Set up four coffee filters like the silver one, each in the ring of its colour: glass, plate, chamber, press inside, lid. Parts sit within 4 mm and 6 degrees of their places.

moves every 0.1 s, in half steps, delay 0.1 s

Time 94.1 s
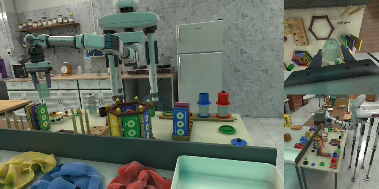C514 R374543490500600499401500511058e461495501

R611524507502494500500
R611526507502494500500
R611528509502494498500
R611526511500494498500
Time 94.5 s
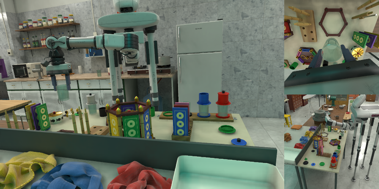C514 R398548491500600499400500507058e485497499

R609526513500496500500
R609526513502494500500
R612526515502494500500
R610526517500494500500
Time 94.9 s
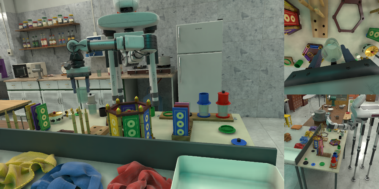C514 R424555494500600499400500502058e514500505

R610524517500494500500
R608524519502494498500
R608524521502494498500
R608524523
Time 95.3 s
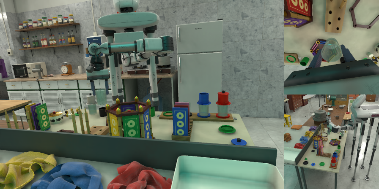C514 R447560498500600499400500498058e536503517

R608524523500496500500
R609524525500494500500
R607526527500494498500
R607526529502494498500
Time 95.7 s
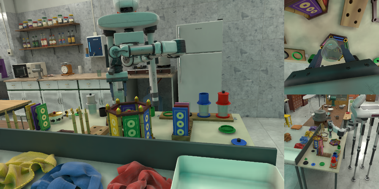C514 R468565502500600499400500495058e551507531

R605524529502494500500
R605524531500494500500
R605524533500494498500
R605524535500494498500
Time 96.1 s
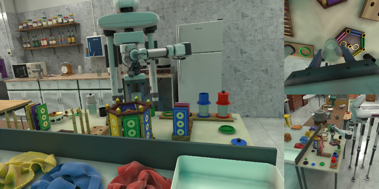C514 R491570508501600499400500490058e565511555

R605524535500494500500
R604526537500494500500
R604526537500494498500
R600526540502494498500
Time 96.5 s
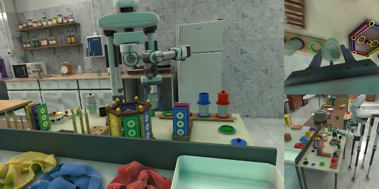C514 R516577517501600499401501486058e571516589

R594526538502494500500e491518601
R577526532500496500500
R554524521
R529518512500498498500
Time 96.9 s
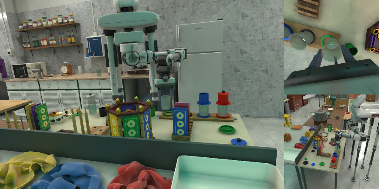C514 R531582523501600500402501483058e569519604

hold
hold
R500498500
hold
R500508500e500512500
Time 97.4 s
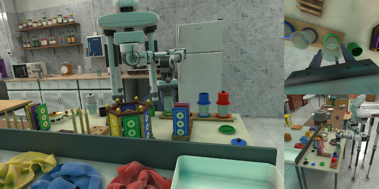C514 R534583524501600500402501482058e568519608

R500524500
R498532500
R500530500
R500524502
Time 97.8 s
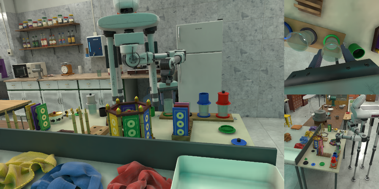C514 R534588524501600500402501482058e568523607

hold
R500502500
hold
hold
R500500500500500500513
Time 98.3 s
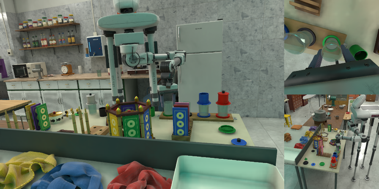C514 R534591524501600500402501482058e568524608

hold
hold
hold
hold
hold
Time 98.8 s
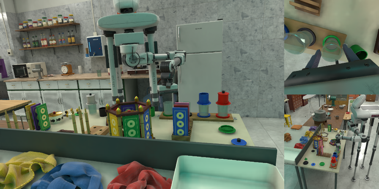C514 R534591524501600500402501482071e568524608

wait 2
R500480500
R500460500
R504442498
R509432489500496500506
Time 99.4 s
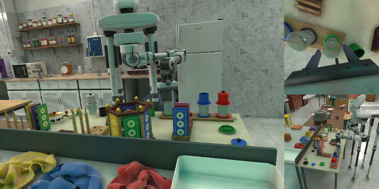C514 R534583524501600500402501482071e568520608

R527432470500490500500
R548442450500484502500
R565456434500480502500
R570470430500478500500e507490445
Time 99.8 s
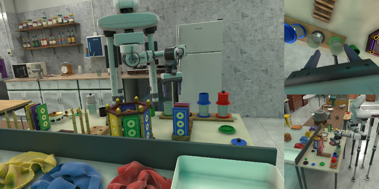C514 R543571515500600500404500472077e569513601

R574480425500476498500e507494439
R576486423500474498500e505494437
R576490423500474500500
R576494423500476500500
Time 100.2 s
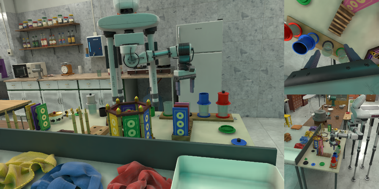C514 R558567498500600500411500455077e570512588

R578498423500476498500
R578504423500476498500
R576514423498474498500
R574522425498474498500
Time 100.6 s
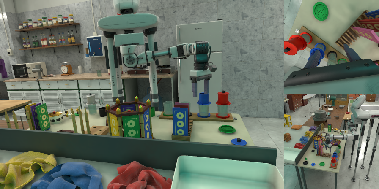C514 R572567484500600501419500441077e570512576

R572534428500476498500
R568548432500478498500
R561566441500482498500
R552582451500484498500
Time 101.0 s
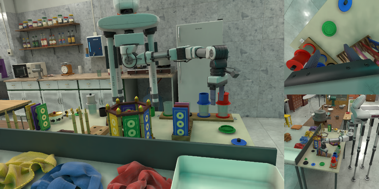C514 R588576468500600501431500427077e565518555

R537592465500488498500
R522594478498494498500
R511578489
R506558496500498498500
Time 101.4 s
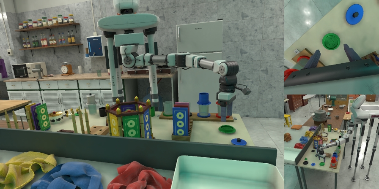C514 R594594462500600500436500423077e561528546

R502530500
R500512500
hold
hold
R500510500
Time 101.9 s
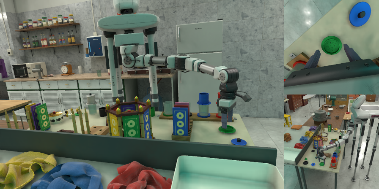C514 R594598462500600500436500423077e561529546

R500522500498502498477
R500526500
R500520500
R500512500
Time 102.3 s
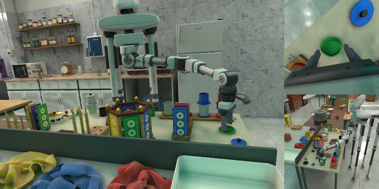C514 R594602462501600499436500423077e561531546

hold
hold
hold
hold
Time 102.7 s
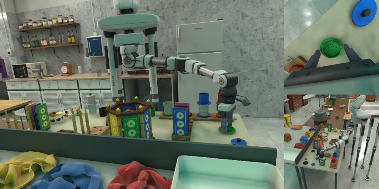C514 R594603462501600499436500423073e561532546

hold
hold
R498476500500500500496
R496450502
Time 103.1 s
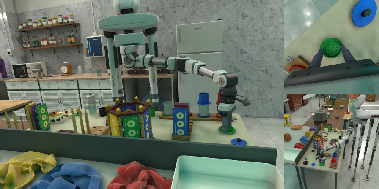C514 R594603462501600499436500423058e561532546

R489424511
R480410522
R463410539
R446424555
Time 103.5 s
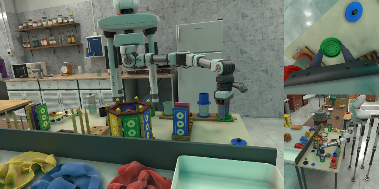C514 R591586465502600499436500423058e564524551

R434444568
R426460575
R420476579e515488587
R419488581e511496583
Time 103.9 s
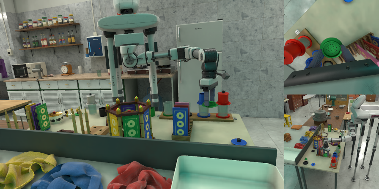C514 R574575482502600499436501423058e570516573

R421496581e507496580
R421500581e502498572
R419504581e500504570
R419506581
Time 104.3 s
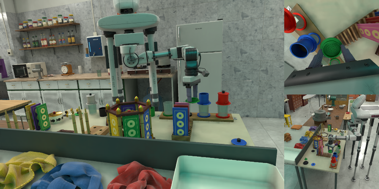C514 R560575497502600499436501423058e570515586

R418506579
R418508579
R422508577
R430508570
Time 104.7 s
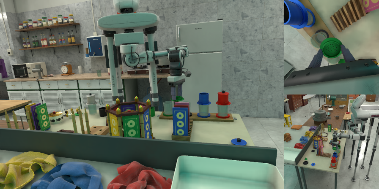C514 R543576514502600499436501423058e569515600

R448514551
R469516531
R485512513
hold
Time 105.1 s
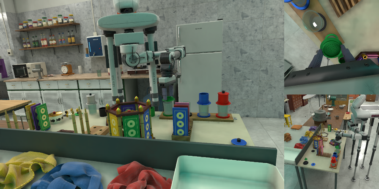C514 R534579524502600500436501423058e568516608

hold
hold
R500512500
R502520500
R502520500
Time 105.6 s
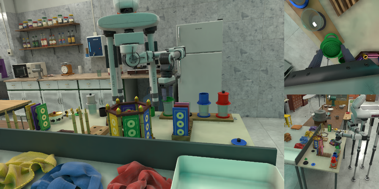C514 R533580524501600500436501423058e568516608

R500516500
R500510500
hold
hold
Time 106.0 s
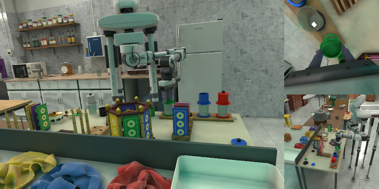C514 R534583524501600500436501423058e568518608

R500500500500500500510
hold
hold
hold
hold
